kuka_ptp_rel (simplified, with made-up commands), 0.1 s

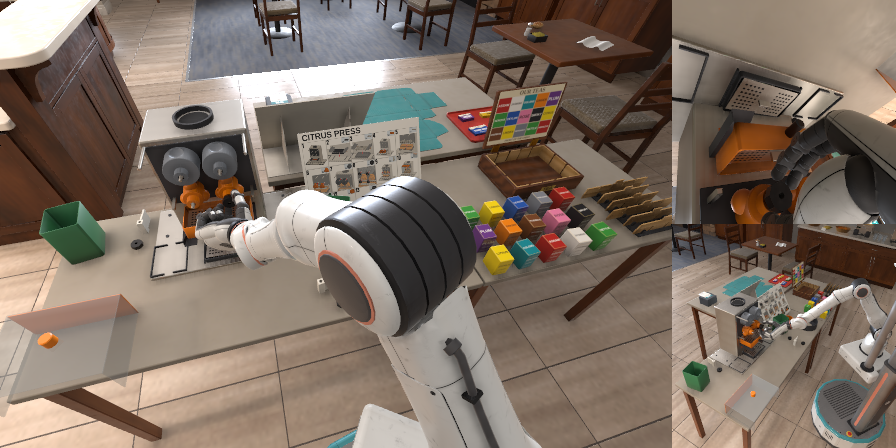R joints -59 33 105 2 -24 -125, 500 664 228, 81 58 1, -37 52 -77, 39, tips 21 36 176, 33 97 178, 9 97 178, -14 57 94, -30 55 85. Torso joints 501. Base. Camera 15 186 827, 63 23 -74, 34 -94 0

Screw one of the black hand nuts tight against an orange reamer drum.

PTP_REL {A1 -0.07, A2 0.01, A3 0.08, A4 0.69, A5 -0.26, A6 -0.40}
GRIP(39.4)
